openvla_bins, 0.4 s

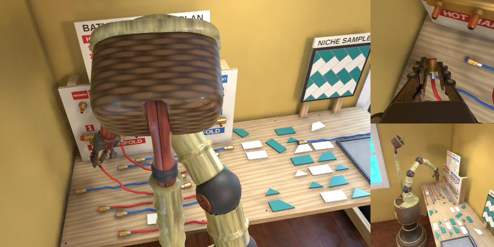R -378 158 1295, -41 60 69, 78 -15 61, 22. Base. Camera 1057, -3 -78 -62

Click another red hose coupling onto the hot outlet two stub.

151 91 138 126 178 181 0 128 128 128
